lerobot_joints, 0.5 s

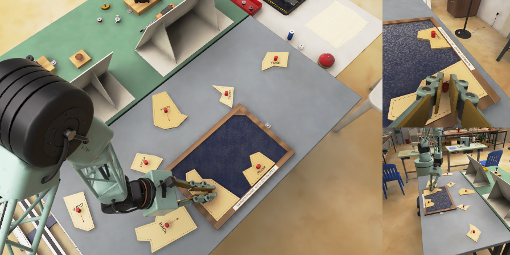R joints 37 46 140 43 -56 5, 456 -554 46, 9 -77 -63, -99 -12 0, 12. Torso joints 143. Base. Camera 208 -509 1121, 42 -1 -91, -8 -100 -3
{"j1.pos": 36.5, "j2.pos": 46.0, "j3.pos": 140.4, "j4.pos": 43.2, "j5.pos": -55.8, "j6.pos": 5.3, "grip.pos": 7, "t1.pos": 143.3, "forward.pos": 0.0, "left.pos": 0.0, "turn_left.pos": 0.0}

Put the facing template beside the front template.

{"j1.pos": 36.5, "j2.pos": 45.5, "j3.pos": 140.5, "j4.pos": 43.4, "j5.pos": -55.5, "j6.pos": 5.0, "grip.pos": 16, "t1.pos": 143.3, "forward.pos": 0.0, "left.pos": 0.0, "turn_left.pos": 0.0}
